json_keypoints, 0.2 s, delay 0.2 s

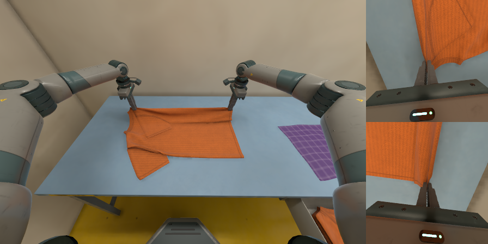R 765 -308 914, 8 1 -100, 100 0 8, 4. L 765 316 915, 8 0 -100, -100 -1 -8, 4. Base. Head 0 45. Camera 139 0 1414, 70 0 -71, 0 -100 0
{"right": {"points": [755.4, -309.1, 1033.7, 752.8, -308.5, 913.1, 776.3, -308.4, 914.9]}, "left": {"points": [755.7, 315.9, 1034.5, 753.1, 315.5, 913.9, 777.2, 315.6, 915.8]}, "base": [0.0, 0.0, 0.000], "head": [-0.001, 0.784]}

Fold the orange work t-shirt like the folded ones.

{"right": {"points": [817.4, -308.5, 973.5, 810.9, -308.2, 853.2, 832.7, -308.1, 854.0]}, "left": {"points": [818.2, 316.1, 973.7, 812.5, 316.2, 853.4, 832.5, 316.3, 854.1]}, "base": [0.2, 0.0, 0.000]}
